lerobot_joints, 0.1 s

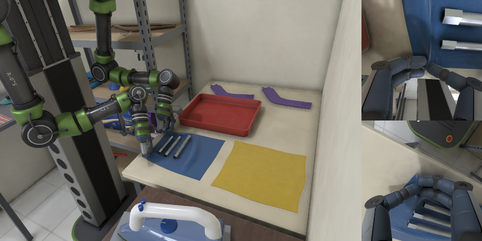R joints -58 -7 103 -41 -111 -73, 305 -6 -17, 4 -3 -100, -51 86 -5, 0, tips 0 -9 129, 12 3 131, -12 3 131. L joints 2 -25 118 42 -93 91, 302 150 -16, 0 -4 -100, 3 -100 4, 1, tips 0 17 128, 12 -1 129, -12 -2 130. Torso joints 660. Base. Camera 828 -572 592, -45 72 -53, 88 47 -11
{"right_j1.pos": -57.5, "right_j2.pos": -7.4, "right_j3.pos": 103.4, "right_j4.pos": -41.2, "right_j5.pos": -111.4, "right_j6.pos": -73.3, "right_grip.pos": 0, "right_thumb_x.pos": 0.0, "right_thumb_y.pos": -8.8, "right_thumb_z.pos": 129.2, "right_index_x.pos": 11.5, "right_index_y.pos": 3.0, "right_index_z.pos": 131.0, "right_middle_x.pos": -11.5, "right_middle_y.pos": 3.1, "right_middle_z.pos": 130.8, "left_j1.pos": 2.3, "left_j2.pos": -25.1, "left_j3.pos": 117.8, "left_j4.pos": 42.4, "left_j5.pos": -92.5, "left_j6.pos": 91.1, "left_grip.pos": 1, "left_thumb_x.pos": 0.0, "left_thumb_y.pos": 16.6, "left_thumb_z.pos": 128.2, "left_index_x.pos": 11.5, "left_index_y.pos": -1.2, "left_index_z.pos": 129.3, "left_middle_x.pos": -11.5, "left_middle_y.pos": -2.0, "left_middle_z.pos": 130.0, "t1.pos": 659.8, "forward.pos": 0.0, "left.pos": 0.0, "turn_left.pos": 0.0}

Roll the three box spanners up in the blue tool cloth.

{"right_j1.pos": -57.5, "right_j2.pos": -7.8, "right_j3.pos": 105.9, "right_j4.pos": -42.0, "right_j5.pos": -111.6, "right_j6.pos": -75.4, "right_grip.pos": 0, "right_thumb_x.pos": 0.0, "right_thumb_y.pos": 0.3, "right_thumb_z.pos": 124.2, "right_index_x.pos": 11.5, "right_index_y.pos": -2.5, "right_index_z.pos": 127.0, "right_middle_x.pos": -11.5, "right_middle_y.pos": -2.2, "right_middle_z.pos": 127.0, "left_j1.pos": 2.3, "left_j2.pos": -24.7, "left_j3.pos": 119.6, "left_j4.pos": 42.5, "left_j5.pos": -94.2, "left_j6.pos": 92.5, "left_grip.pos": 0, "left_thumb_x.pos": 0.0, "left_thumb_y.pos": 9.4, "left_thumb_z.pos": 124.6, "left_index_x.pos": 11.5, "left_index_y.pos": 3.0, "left_index_z.pos": 126.9, "left_middle_x.pos": -11.5, "left_middle_y.pos": 2.1, "left_middle_z.pos": 127.5, "t1.pos": 660.2, "forward.pos": 0.0, "left.pos": -0.1, "turn_left.pos": 0.0}
